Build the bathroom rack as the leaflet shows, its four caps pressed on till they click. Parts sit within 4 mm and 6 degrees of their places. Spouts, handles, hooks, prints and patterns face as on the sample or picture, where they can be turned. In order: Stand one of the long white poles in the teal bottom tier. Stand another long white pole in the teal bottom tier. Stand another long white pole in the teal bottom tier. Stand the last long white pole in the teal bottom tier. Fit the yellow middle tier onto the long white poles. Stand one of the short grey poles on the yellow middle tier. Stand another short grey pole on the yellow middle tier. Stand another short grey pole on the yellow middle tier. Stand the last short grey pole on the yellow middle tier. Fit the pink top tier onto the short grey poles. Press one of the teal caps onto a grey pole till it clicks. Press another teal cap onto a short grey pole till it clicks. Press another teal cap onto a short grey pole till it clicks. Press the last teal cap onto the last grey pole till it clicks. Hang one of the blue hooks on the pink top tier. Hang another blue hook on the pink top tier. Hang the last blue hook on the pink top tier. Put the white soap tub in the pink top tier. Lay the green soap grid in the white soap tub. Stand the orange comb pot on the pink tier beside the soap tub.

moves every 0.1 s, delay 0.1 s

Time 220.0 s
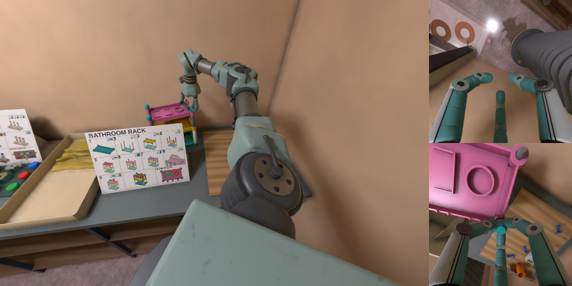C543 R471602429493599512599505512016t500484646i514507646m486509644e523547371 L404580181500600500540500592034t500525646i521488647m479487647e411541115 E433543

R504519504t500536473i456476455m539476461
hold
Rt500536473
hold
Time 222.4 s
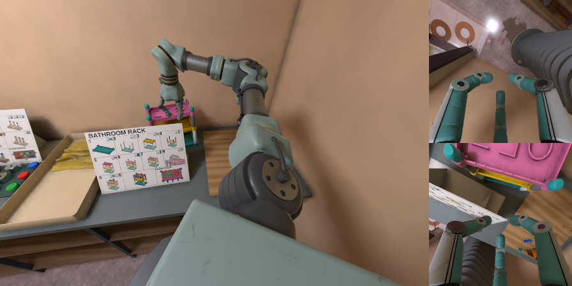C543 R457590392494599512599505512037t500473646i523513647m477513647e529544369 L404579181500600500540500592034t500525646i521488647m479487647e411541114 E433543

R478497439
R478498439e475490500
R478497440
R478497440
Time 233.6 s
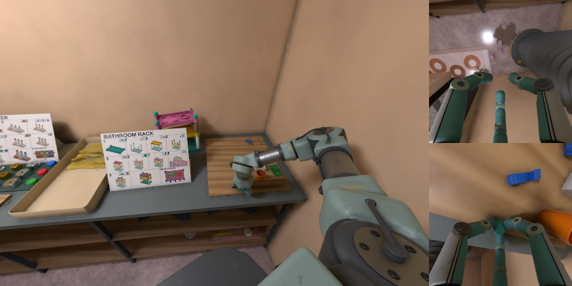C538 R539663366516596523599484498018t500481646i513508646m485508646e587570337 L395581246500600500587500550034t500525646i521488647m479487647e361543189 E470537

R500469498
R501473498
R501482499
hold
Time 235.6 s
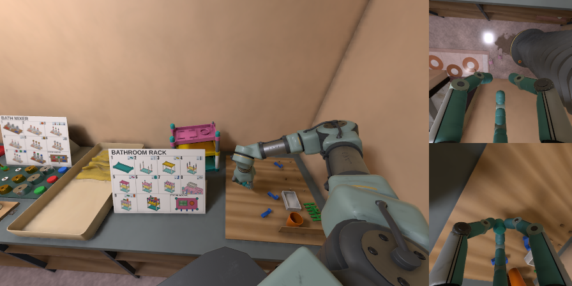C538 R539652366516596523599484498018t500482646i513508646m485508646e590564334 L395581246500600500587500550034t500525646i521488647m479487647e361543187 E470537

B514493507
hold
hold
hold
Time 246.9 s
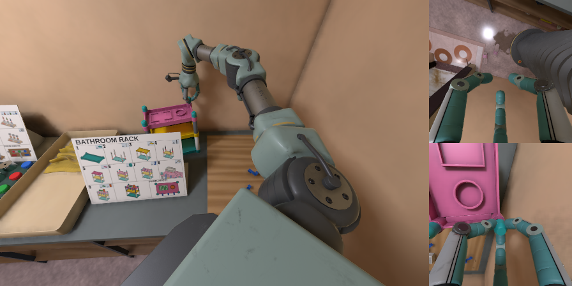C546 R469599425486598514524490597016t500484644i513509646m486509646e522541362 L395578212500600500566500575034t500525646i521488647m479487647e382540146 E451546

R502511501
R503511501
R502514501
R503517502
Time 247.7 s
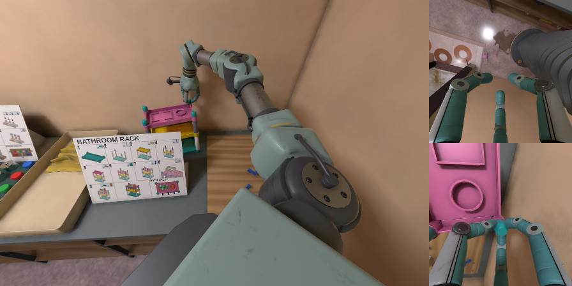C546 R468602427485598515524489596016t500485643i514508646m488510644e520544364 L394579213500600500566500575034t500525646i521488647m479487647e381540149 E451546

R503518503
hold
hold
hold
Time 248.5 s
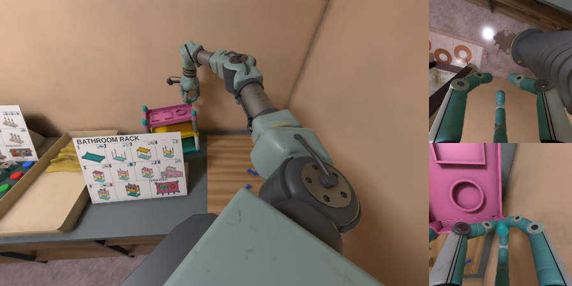C546 R468603427485598515524489596016t500487642i517506646m491513643e520544364 L394578213500600500566500575034t500525646i521488647m479487647e381540149 E451546

hold
hold
Rt500529480i454479455m534470462
hold
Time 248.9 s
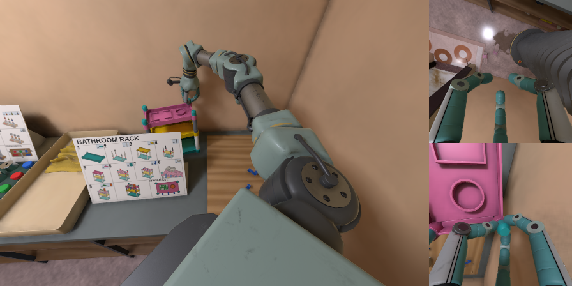C546 R468603427485598515524489596016t500488641i519504646m493516642e520544364 L394578213500600500566500575034t500525646i521488647m479487647e381540149 E451546

hold
R503513499
R503509498t500526483i453484457m529466464
R503503497t500521486i468499475
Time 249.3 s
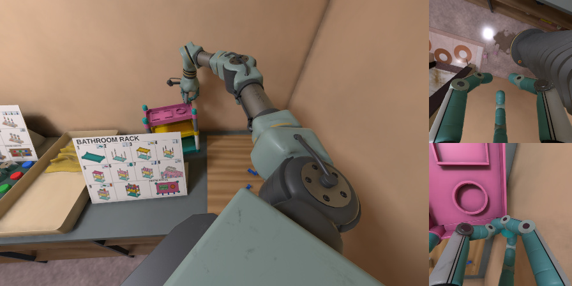C546 R468604426485598514525490596014t500495637i507486635m502524640e521545363 L394578213500600500566500575034t500525646i521488647m479487647e381540148 E451546

R503501497i468499476
R503499496i468499474
R503498497i466499470
hold
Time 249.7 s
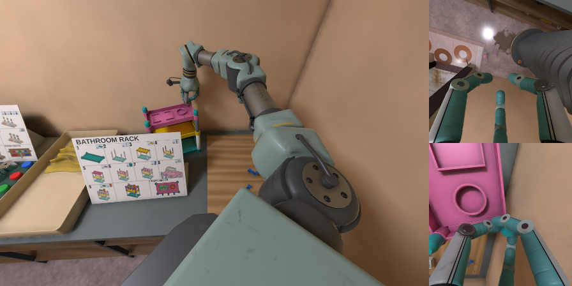C546 R469603425486598513525491596016t500493640i509486639m502524640e523543363 L394578213500600500566500575034t500525646i521488647m479487647e381540147 E451546

R502499498i465499469
hold
hold
hold
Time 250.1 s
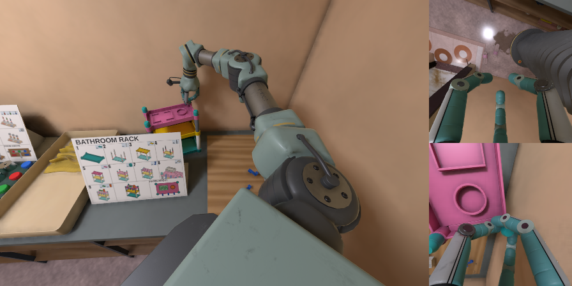C546 R469603424486598513525491596016t500494640i510485639m502524640e524543362 L395578212500600500566500575034t500525646i521488647m479487647e382540146 E451546

R501498498t500517488i470497475m523468473
Rt500506496i489499494m509490494
R501497498t500499500i501500500m499500500
R501497498t500498500i501502501m498501500
R501496498t500497500i502503500m497501499
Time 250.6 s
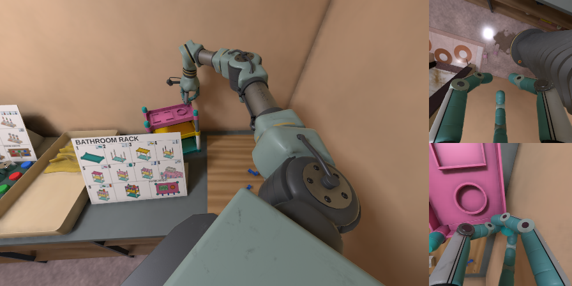C546 R469603424486598513524490597019t500493641i512484639m501525641e524543362 L395578212500600500566500575034t500525646i521488647m479487647e382540146 E451546

Rt500496500i502504500m497501499
Rt500485504i512513504m485502503
Rt500479505i516520506m476501505
Rt500481505i513523506m478496505
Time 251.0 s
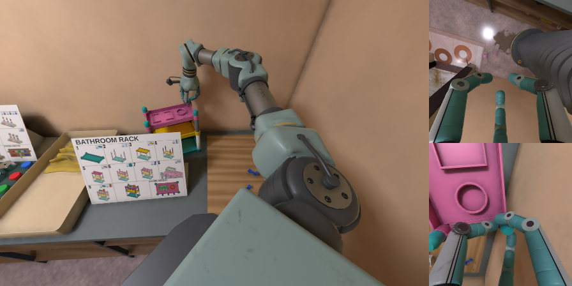C546 R469602424486598514524490597027t500484642i519492641m492526642e524542362 L395578212500600500566500575034t500525646i521488647m479487647e382540146 E451546

Rt500488503i508518504m487496503
Ri503512502m493493502
R501498499i501507501m496494501
R500494499t500499500m497495500
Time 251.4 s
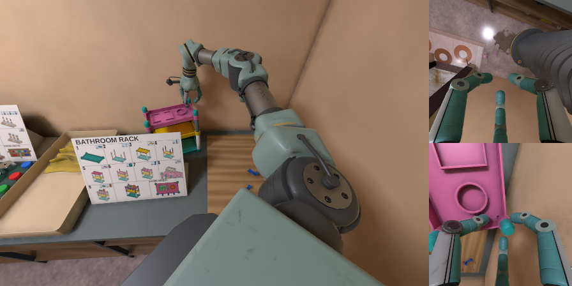C546 R469602424486598514524490597048t500468646i529513646m474521646e524542362 L395578212500600500566500575034t500525646i521488647m479487647e382540146 E451546

R499490499
R498485500i500501500m499499500
R498483501
R499482502
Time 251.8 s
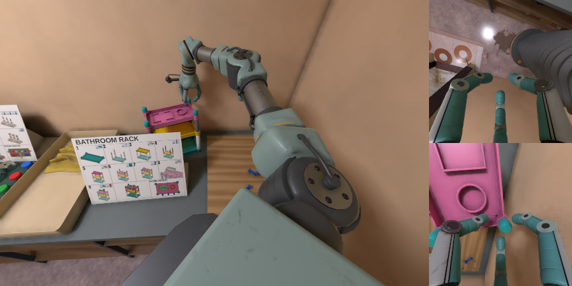C546 R469599424486598514524490597049t500467646i528516646m472517646e523541362 L395578212500600500566500575034t500525646i521488647m479487647e382540146 E451546

R499485502
hold
hold
R501498498
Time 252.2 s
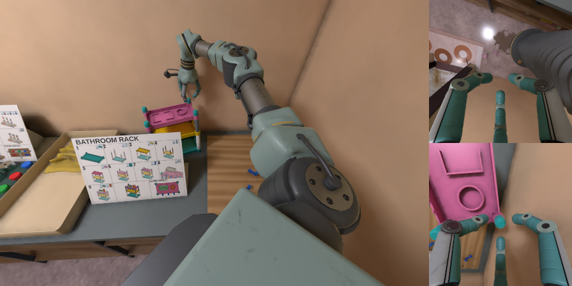C546 R468595426486598514524490597049t500467646i528516646m472517647e520539361 L395578212500600500566500575034t500525646i521488647m479487647e382540146 E451546

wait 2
Rt500504500i496498500m504497500
hold
Rt500504500i496498500m504497500
Rt500504500i496498500m504498500
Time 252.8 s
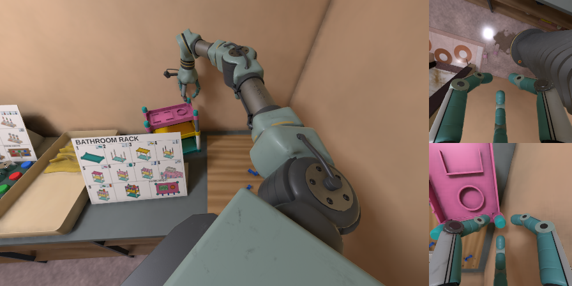C546 R468595425486598514524490597042t500471646i525514646m475515647e520539361 L395578212500600500566500575034t500525646i521488647m479487647e382540146 E451546

Rt500504500i496498500m504498500
Rt500504500i496498500m504498500
Rt500504500i496498500m504497500
Rt500504500i496498500m504497500
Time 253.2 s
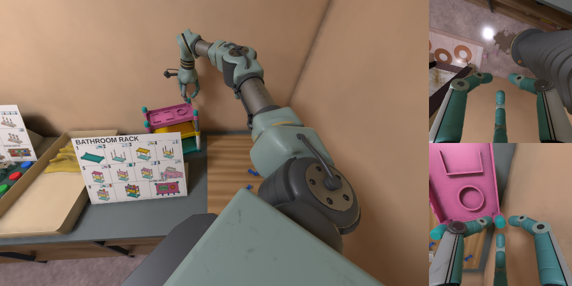C546 R468595425486598514524490597033t500475646i521512646m479512647e520539361 L395578212500600500566500575034t500525646i521488647m479487647e382540146 E451546

Rt500504500i496498500m504498500
Rt500504500i496498500m504498500
Rt500504500i496498500m505498500
Rt500504500i496498500m504498500
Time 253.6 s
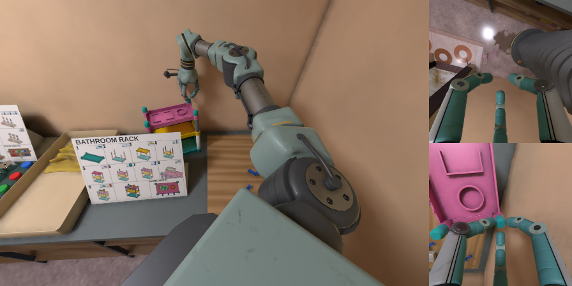C546 R468595425486598514524490597023t500480646i517510646m483510647e520539361 L395578212500600500566500575034t500525646i521488647m479487647e382540146 E451546

Rt500504500i496497500m505497500
Rt500504500i496497500m504497500
Rt500504500i496497500m505497500
Rt500504500i496498500m505497500
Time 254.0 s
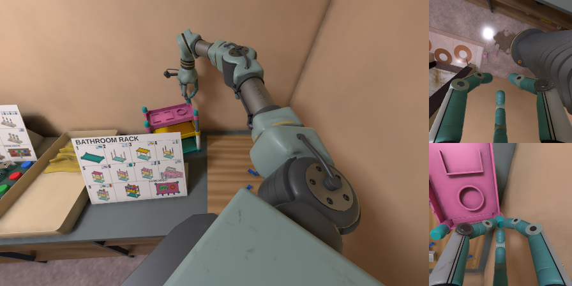C546 R468595425486598514524490597012t500485646i512507647m488507647e520539361 L395578212500600500566500575034t500525646i521488647m479487647e382540146 E451546

Rt500504500i495498500m505497500
Rt500504500i495498500m505497500
Rt500504501i495497500m505497500
Rt500504500i495497499
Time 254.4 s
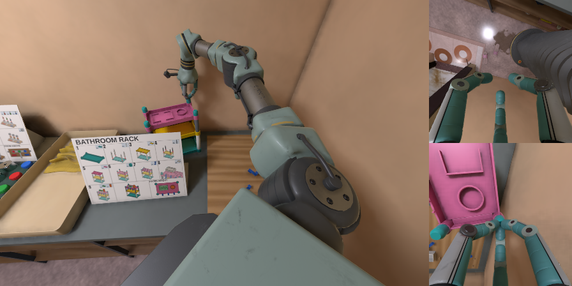C546 R468595425486598514524490597002t500490646i508505647m493504647e520539361 L395578212500600500566500575034t500525646i521488647m479487647e382540146 E451546

R502499500t500505500i496498499
R502500502t500504498i494497497m506497496
R503502503t500505497i493496496m508496495
R502505502
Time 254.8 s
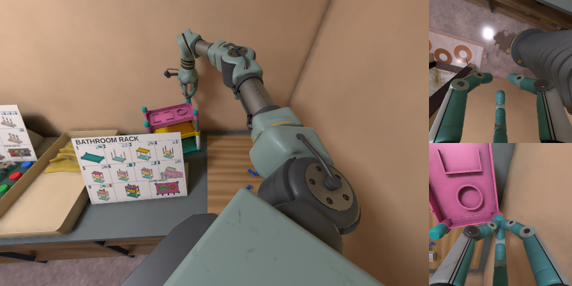C546 R468595426486598514524490597000t500492647i507504648m494503648e519539361 L395578212500600500566500575034t500525646i521488647m479487647e382540146 E451546

R502508500t500505498
R501510499m506497497
R502511498t500505498
R502511498t500507497i490495495m509495496
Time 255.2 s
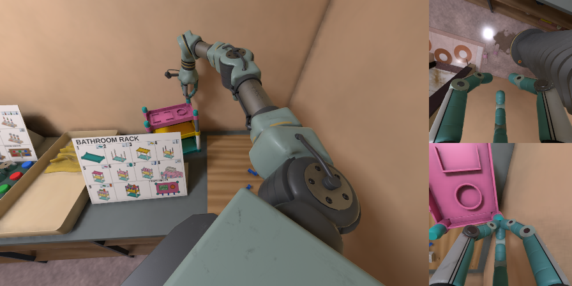C546 R468596427486598514524489597000t500492647i507503647m496503646e518540362 L394578213500600500566500575034t500525646i521488647m479487647e381540147 E451546

R502511497
R502511497
R502511497i489495494m508494496
hold
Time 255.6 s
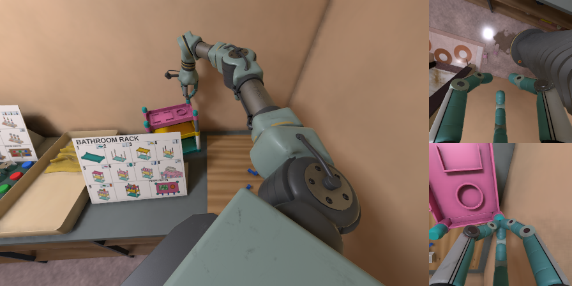C546 R468596427486598514524489597000t500492647i508503648m497503646e519540362 L394578213500600500566500575034t500525646i521488647m479487647e381540148 E451546

hold
hold
R502510498
R502510497
R503510496t500507496i488495494m507494496
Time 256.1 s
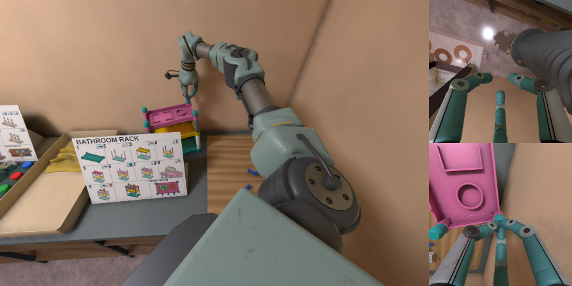C546 R468596426486598515524489596000t500492647i508503648m497504646e520540363 L394578213500600500566500575034t500525646i521488647m479487647e381540148 E451546

R503510496t500508496i487494493m508493495
Ri486493492m509493494
Rt500509495i485493491m510492493
Rt500510495i484492491m512492493
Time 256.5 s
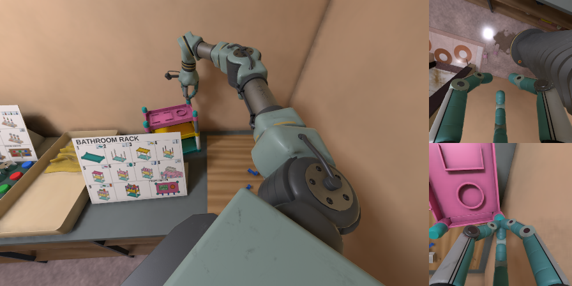C546 R469596425486598515524489596000t500493647i508503648m497504646e522540363 L394578213500600500566500575034t500525646i521488647m479487647e381540148 E451546

Rt500509495i486493492m511492494
Rt500506497i489495494m508494496
hold
R502506498t500507497i488494494
R502503498t500508496i487494493m509493495
R502499498t500509495i486493492m510492494
R501496498t500510495i485493491m511492493
R501491498t500510494i484492490m513491492
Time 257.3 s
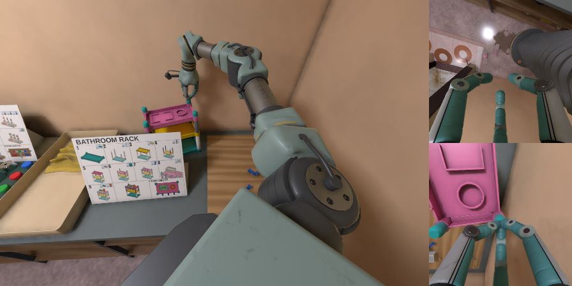C546 R469596424486598514524490597000t500493647i507503648m496504646e523539362 L394578213500600500566500575034t500525646i521488647m479487647e381540147 E451546

R501487498t500511494i483491490m514491491
R502487497t500512494i482491489m516490490
Rt500513493i481490488m517490489
Rt500511494i484492490m514491491
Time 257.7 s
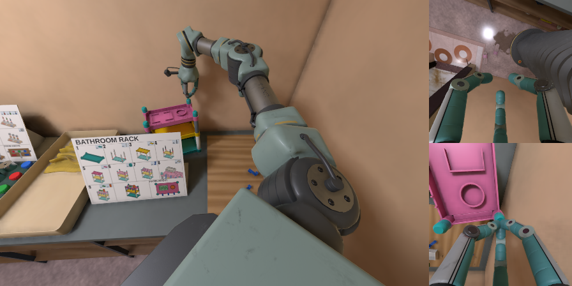C546 R469592424486598514524490597000t500493647i507503648m496503647e523537361 L395578212500600500566500575034t500525646i521488647m479487647e382540146 E451546

Rt500504498i493497496m505496497
Rt500503498i494497496m504496497
Ri494497496
Ri494497496
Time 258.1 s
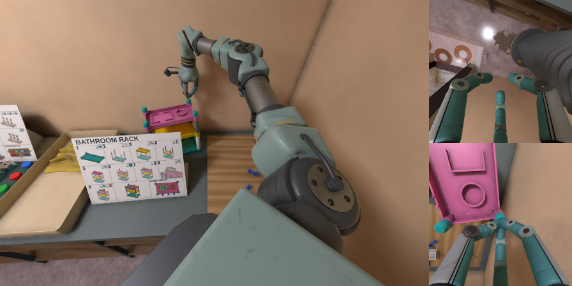C546 R469592424486598514524490597000t500492647i507503648m495503647e523537361 L395578212500600500566500575034t500525646i521488647m479487647e382540146 E451546

R501495497t500502498i496498497m502498497
R501490494t500493499i505503499m494503499
R502486484t500484500i514509500m484508500
R503486469t500482500i516510500m482510501
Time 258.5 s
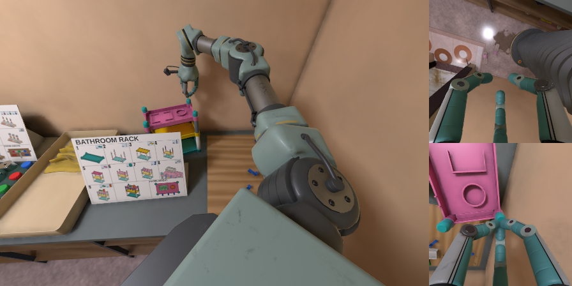C546 R469591423486598514524490597004t500488646i509504647m493504646e524536361 L395578212500600500566500575034t500525646i521488647m479487647e382540146 E451546

R504489456m486508501
R504492449t500495500
R504494452
R503495460499501500500
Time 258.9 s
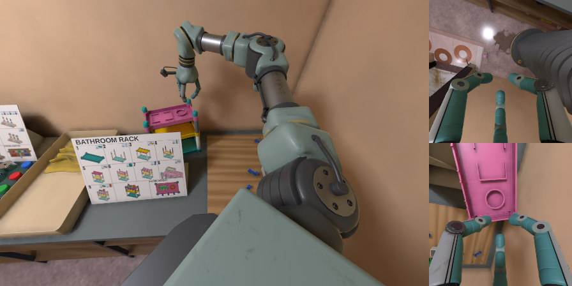C546 R470587408486598514524489597037t500473647i523512647m477513647e536533361 L395578212500600500566500575034t500525646i521488647m479487647e381540146 E451546

R508498471498503500500i500501500
R518501480498505499500t500501500i499500500m501500500
R533505488497508499500
R548508494496511499500
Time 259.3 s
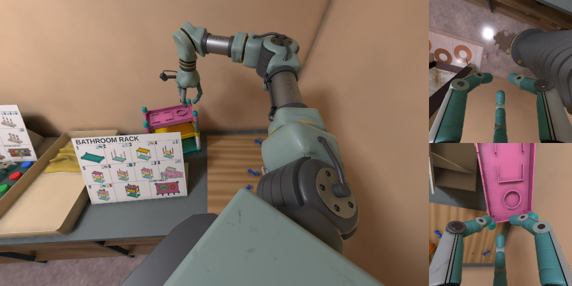C546 R474587399488598513528491596038t500473647i523513647m477513647e544533360 L394578212500600500566500575034t500525646i521488647m479487647e382540147 E451546

R559511499495513500500
R565514502495514500500
R566515504495514500500
R566515505495514499500
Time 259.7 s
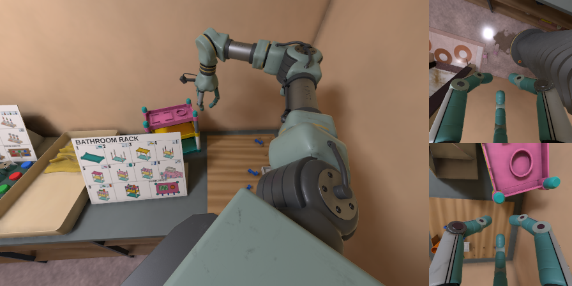C546 R494592398489599510542496590036t500474647i523513647m477513647e559537358 L394578212500600500566500575034t500525646i521488647m479487647e381540147 E451546

R565515506495514499500
R565515507495515499500
R565516507495515499500
R566517507495515498500
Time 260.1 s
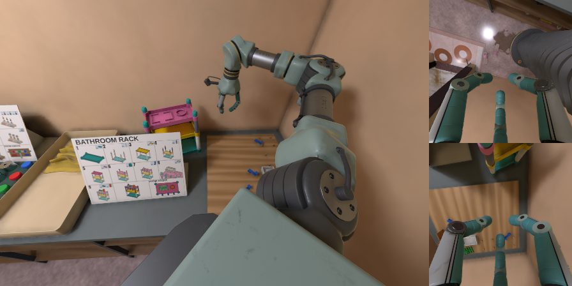C546 R517598400491599505558501582036t500474647i523513647m477513647e574544352 L394578213500600500566500575034t500525646i521488647m479487647e381540147 E451546

R565519507495514498500
R564521508495514499500
R562525507495514499500
R560529507496515499500
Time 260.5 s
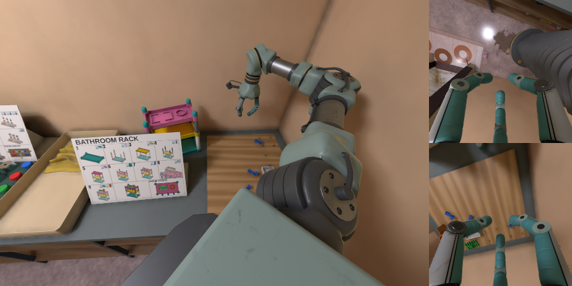C546 R540605403493600500571505570036t500474647i523513647m477513647e585551347 L394578213500600500566500575034t500525646i521488647m479487647e381540147 E451546

R557533506496515498500
R554538506496515499500
R549544505495514499500
R544549505495514499500
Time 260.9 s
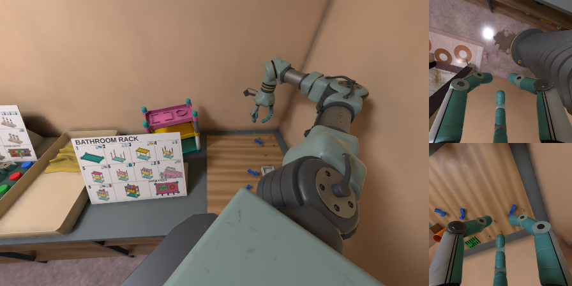C546 R560618405493600495583508555036t500474647i523513647m477513647e590555343 L394578213500600500566500575034t500525646i521488647m479487647e381540147 E451546

R535553504496514499500
R526554503496514499500
R517552502497513499500
R510545501497511499500e473512517 Le498500501
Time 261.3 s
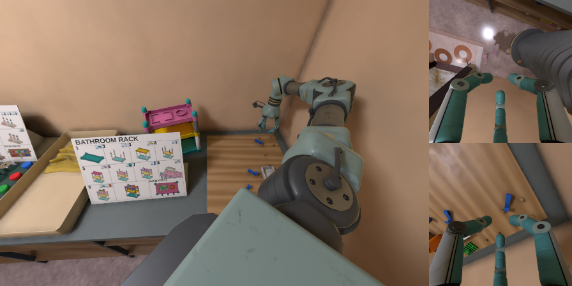C546 R572638407493599490591510539036t500474647i523513647m477513647e586555345 L394578213500600500566500575034t500525646i521488647m479487647e381540147 E451546

R505536499499508500500
R502527498
R501519497500502500500
R500508498500500500500
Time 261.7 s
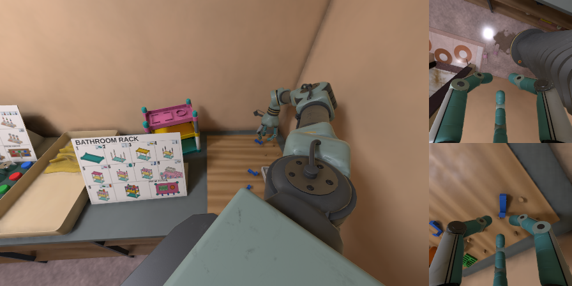C546 R574651407493599489595510531036t500474647i523513647m477513647e578560350 L394578213500600500566500575034t500525646i521488647m479487647e381540147 E451546

R500502498
R500500499
hold
hold
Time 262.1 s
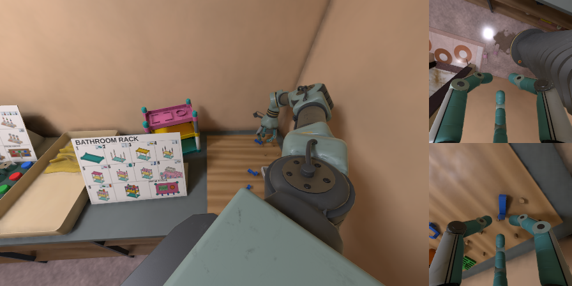C546 R574653407493599489595510531036t500474647i523513647m477513647e576561351 L394578213500600500566500575034t500525646i521488647m479487647e381540147 E451546

R500498498
hold
R500498498
hold
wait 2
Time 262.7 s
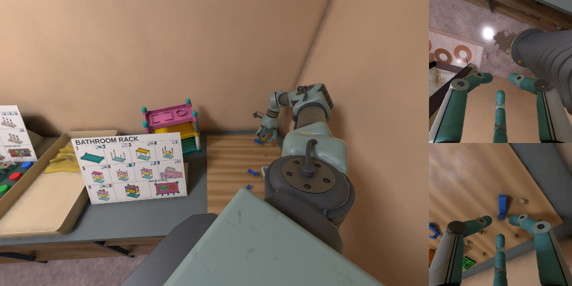C546 R574653407493599489594510531036t500474647i523513647m477513647e576561351 L394578213500600500566500575034t500525646i521488647m479487647e381540147 E451546

R498498498
hold
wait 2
R500503501500501500500
R500509502
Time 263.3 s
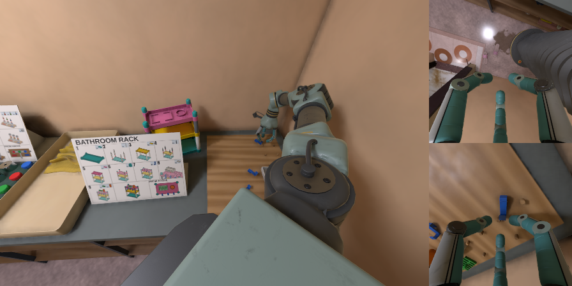C546 R574653407493599489594510531036t500474647i523513647m477513647e577561351 L394578213500600500566500575034t500525646i521488647m479487647e381540147 E451546

R500515502
R500518500
R500517499
R500514498
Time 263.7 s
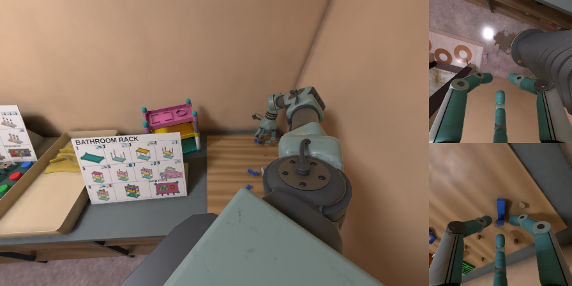C546 R574658408493599489595510530036t500474647i523513647m477513647e572565353 L394578213500600500566500575034t500525646i521488647m479487647e381540147 E451546

hold
R500502498
hold
hold
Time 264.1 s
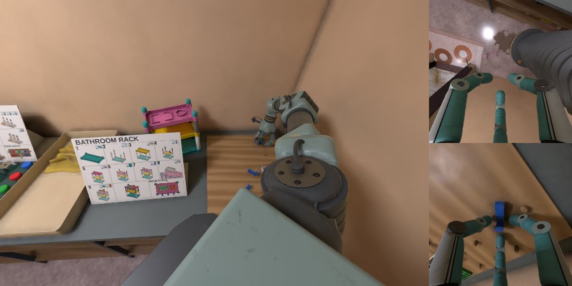C546 R574662408493599489595510530036t500474647i523513647m477513647e570569353 L394578213500600500566500575034t500525646i521488647m479487647e381540147 E451546

R500498499
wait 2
Rt500504500i495498500m504498500 Lt500498500i498501500m502501500
Rt500505500m505497500 Lt500497499i495503498m505503498
Rt500505500i495497500m505497500 Lt500498500i498501500m502501500
Rt500505500i495497500m505497500 Lt500497499i496502498m504502498
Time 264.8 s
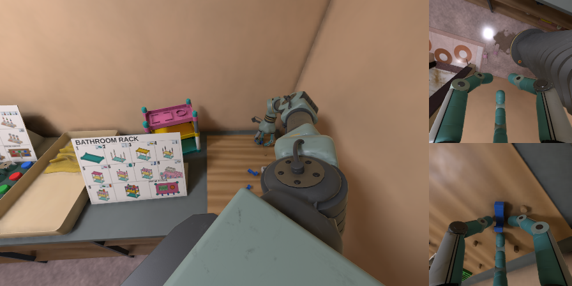C546 R574662408493599489595510530030t500477647i520512647m480512647e570569353 L394578213500600500566500575031t500524646i520488646m480488646e381540147 E451546

Rt500505500i495497500m505497500 Lt500501501i501499501m499499501
Rt500505500i495497500m505497500 Lt500500501
Rt500505500i495497500m505497500 Li502499501m498499501
Rt500505500i495497499m505497499
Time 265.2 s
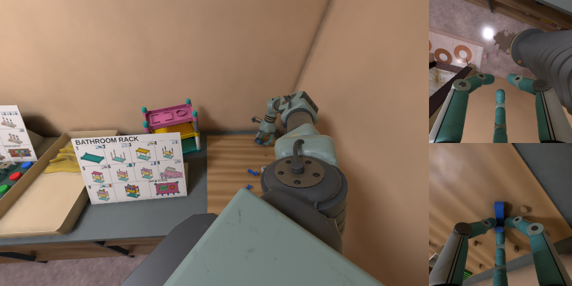C546 R574662408493599489595510530018t500483647i515508647m485508647e570569353 L394578213500600500566500575028t500523647i519489646m481489646e381540147 E451546

Rt500505500i494497499m506497499
Rt500505500i495497500m505497500
Rt500501499i499499499m501499499
Rt500504497i494497496m505497496
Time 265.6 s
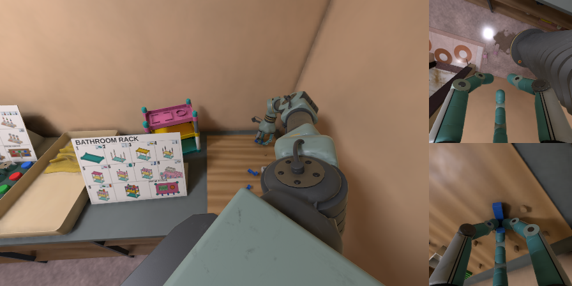C546 R574662408493599489595510530009t500488647i511506647m489506647e570569353 L394578213500600500566500575029t500523647i519489647m480488647e381540147 E451546

Rt500506496i491495494m509495494
hold
R500497499m508496496
R500492498
